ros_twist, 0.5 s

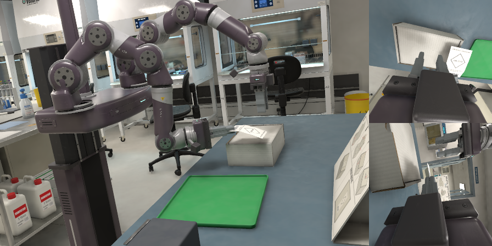R 492 43 134, 87 50 0, 0 0 100, 0. L 580 156 177, 0 0 -100, 3 -100 0, 34. Base. Camera 881 -1087 461, -43 87 -23, 90 41 -14

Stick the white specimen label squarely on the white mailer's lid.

right_twist: {linear: {x: -0.008, y: 0.153, z: -0.004}, angular: {x: 0.00, y: 0.00, z: 0.00}}
right_gripper: {position: 0.000}
left_twist: {linear: {x: 0.000, y: 0.001, z: 0.000}, angular: {x: 0.00, y: 0.00, z: 0.00}}
left_gripper: {position: 0.034}
cmd_vel: {linear: {x: 0.000, y: 0.000}, angular: {z: 0.000}}
